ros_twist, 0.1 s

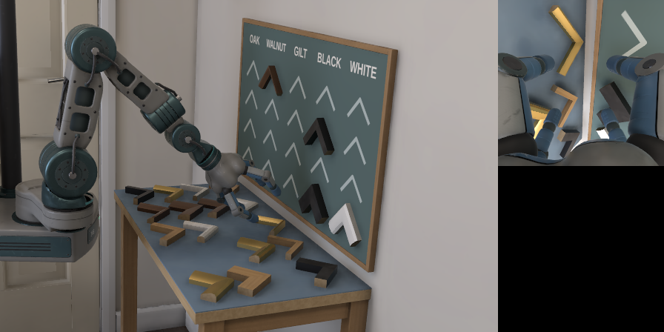R 577 0 102, 72 23 -65, 66 -52 54, 100, tips 0 -59 157, 58 0 157, 0 59 158, -58 0 157. Base. Camera 406 -1628 641, 9 96 -27, 100 -7 5

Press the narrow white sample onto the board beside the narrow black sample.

twist: {linear: {x: -0.109, y: 0.042, z: -0.017}, angular: {x: -0.24, y: 0.71, z: 0.02}}
gripper: {position: 0.100}
thumb: {thumb_x: 0.000, thumb_y: 0.000, thumb_z: 0.000}
index: {index_x: 0.000, index_y: 0.000, index_z: 0.000}
middle: {middle_x: 0.000, middle_y: 0.000, middle_z: 0.000}
ring: {ring_x: 0.000, ring_y: 0.000, ring_z: 0.000}
cmd_vel: {linear: {x: 0.000, y: 0.000}, angular: {z: 0.00}}
